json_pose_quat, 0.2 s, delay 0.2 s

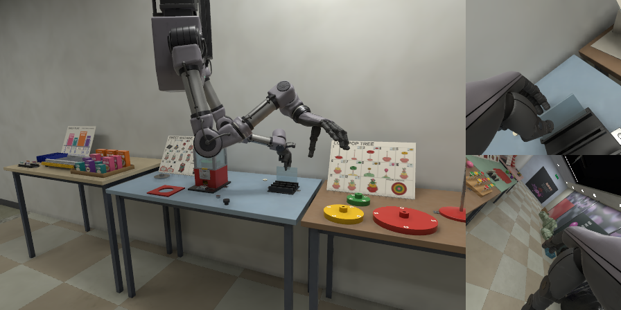R 480 -354 354, 5 -39 -92, 70 -64 30, 96, tips 15 -12 123, 26 105 124, 5 106 125, -16 106 122, -40 102 103. L 526 374 115, -2 -4 -100, -50 -86 4, 18, tips 14 -30 124, 22 -63 126, 5 -63 125, -11 -40 66, -27 -37 59. Base. Camera 139 -1209 524, 4 98 -20, 100 -5 -4
{"right": {"position": [0.480, -0.354, 0.354], "rotation": [0.191, 0.905, 0.376, -0.053], "gripper": 0.096, "thumb": [0.015, -0.012, 0.123], "index": [0.026, 0.105, 0.124], "middle": [0.005, 0.106, 0.125], "ring": [-0.016, 0.106, 0.122], "little": [-0.040, 0.102, 0.103]}, "left": {"position": [0.526, 0.374, 0.115], "rotation": [0.021, 0.965, -0.261, -0.005], "gripper": 0.018, "thumb": [0.014, -0.030, 0.124], "index": [0.022, -0.063, 0.126], "middle": [0.005, -0.063, 0.125], "ring": [-0.011, -0.040, 0.066], "little": [-0.027, -0.037, 0.059]}, "base": [0.000, 0.000, 0.000]}

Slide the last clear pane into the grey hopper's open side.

{"left": {"gripper": 0.003, "thumb": [0.015, -0.038, 0.124], "index": [0.021, -0.053, 0.126], "middle": [0.005, -0.055, 0.125]}}
